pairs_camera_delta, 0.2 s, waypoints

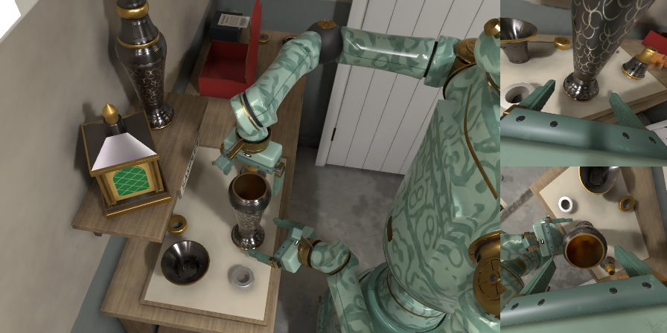R 3 27 934, -2 63 78, -89 -37 27, 110. L 40 180 1079, -74 -15 66, 59 -62 52, 102. Base. Camera 1816, 2 -62 -78

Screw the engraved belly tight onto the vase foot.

R: position x=+0 y=+1 z=+1 rotation rx=+0.0 ry=-0.6 rz=-0.7 grip=+1 | L: position x=-1 y=+0 z=+1 | base forward=+0 left=+0 turn_left=+0.0
